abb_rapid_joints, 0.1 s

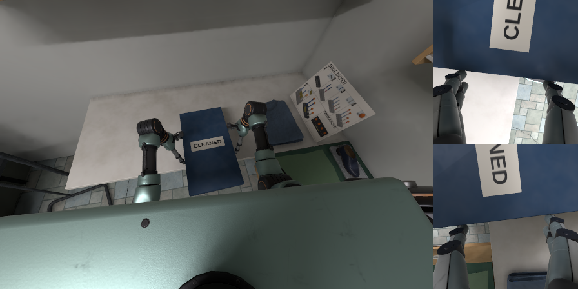R joints 14 -5 85 12 -101 1, 490 -137 141, -3 29 -96, 100 4 -2, 126, tips 0 -75 146, 12 74 147, -12 74 147. L joints 6 -3 96 14 -100 14, 456 151 140, 3 -29 -96, -98 -18 3, 126, tips 0 74 146, 12 -73 146, -12 -74 147. Torso joints 914. Base. Head -6 63. Camera 116 -7 835, 45 -4 -89, -10 -100 0
T_ROB_R: MoveAbsJ [14.5,-5.1,85.4,12.4,-101.1,1.2], vmax, fine, tool0;
T_ROB_R: g_MoveTo 126.1;
T_ROB_R: Set_thumb [0.0,-74.6,145.9];
T_ROB_R: Set_index [11.5,73.6,146.8];
T_ROB_R: Set_middle [-11.5,73.7,146.7];
T_ROB_L: MoveAbsJ [5.8,-3.1,96.3,14.2,-100.1,13.9], vmax, fine, tool0;
T_ROB_L: g_MoveTo 126.1;
T_ROB_L: Set_thumb [0.0,74.4,145.8];
T_ROB_L: Set_index [11.5,-73.4,145.8];
T_ROB_L: Set_middle [-11.5,-74.1,146.5];
Set_torso [914.0];
Set_base [0.0,0.0,0.0];
Set_head [-5.6,63.0];

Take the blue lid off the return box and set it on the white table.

T_ROB_R: MoveAbsJ [14.4,-5.1,85.5,12.4,-101.1,1.2], vmax, fine, tool0;
T_ROB_R: Set_thumb [0.0,-74.0,146.0];
T_ROB_R: Set_index [11.5,73.6,147.4];
T_ROB_R: Set_middle [-11.5,73.6,146.8];
T_ROB_L: MoveAbsJ [5.8,-3.2,96.4,14.1,-100.1,13.9], vmax, fine, tool0;
T_ROB_L: Set_thumb [0.0,74.3,145.9];
T_ROB_L: Set_index [11.5,-73.8,146.4];
Set_base [8.7,1.5,0.0];
